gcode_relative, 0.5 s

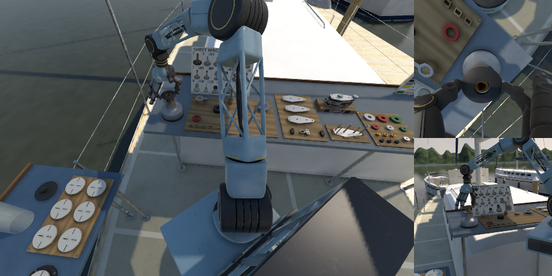R 787 -96 157, 0 2 -100, 8 100 2, 81, tips 0 -55 176, 30 108 170, 0 49 178, -30 95 176. Base. Camera 2 162 770, 50 -34 -79, -56 -83 0

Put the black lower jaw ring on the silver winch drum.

G91 G1 X-0.3 Y0.0 Z-31.1 A0.0 B0.0 C0.0 S66.4
